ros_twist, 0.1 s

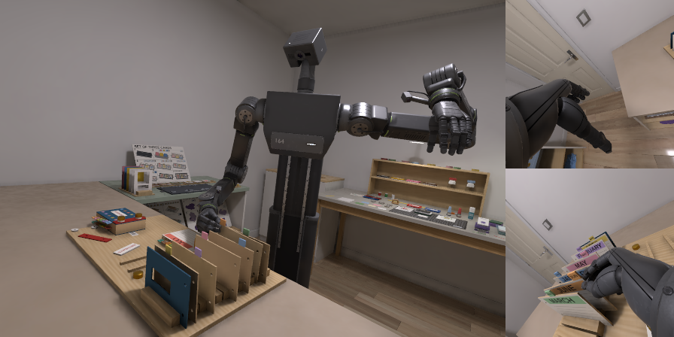R 385 -167 119, 41 89 -18, 91 -42 0, 0, tips 12 34 103, 20 43 105, 6 44 105, -8 34 51, -18 33 47. L 396 361 419, 0 0 -100, -100 0 0, 81, tips 13 10 103, 18 -89 104, 3 -90 105, -11 -90 102, -24 -88 86. Base. Camera 1102 124 400, -96 -27 -12, -28 95 10

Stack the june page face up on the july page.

right_twist: {linear: {x: -0.064, y: -0.160, z: 0.065}, angular: {x: 0.00, y: 0.00, z: 0.00}}
right_gripper: {position: 0.001}
right_thumb: {thumb_x: 0.000, thumb_y: 0.000, thumb_z: 0.000}
right_index: {index_x: 0.000, index_y: 0.000, index_z: 0.000}
right_middle: {middle_x: 0.000, middle_y: 0.000, middle_z: 0.000}
right_ring: {ring_x: 0.000, ring_y: 0.000, ring_z: 0.000}
right_little: {little_x: 0.000, little_y: 0.000, little_z: 0.000}
left_twist: {linear: {x: 0.000, y: 0.000, z: 0.000}, angular: {x: 0.00, y: 0.00, z: 0.00}}
left_gripper: {position: 0.081}
left_thumb: {thumb_x: 0.000, thumb_y: 0.000, thumb_z: 0.000}
left_index: {index_x: 0.000, index_y: 0.000, index_z: 0.000}
left_middle: {middle_x: 0.000, middle_y: 0.000, middle_z: 0.000}
left_ring: {ring_x: 0.000, ring_y: 0.000, ring_z: 0.000}
left_little: {little_x: 0.000, little_y: 0.000, little_z: 0.000}
cmd_vel: {linear: {x: 0.000, y: 0.000}, angular: {z: 0.00}}
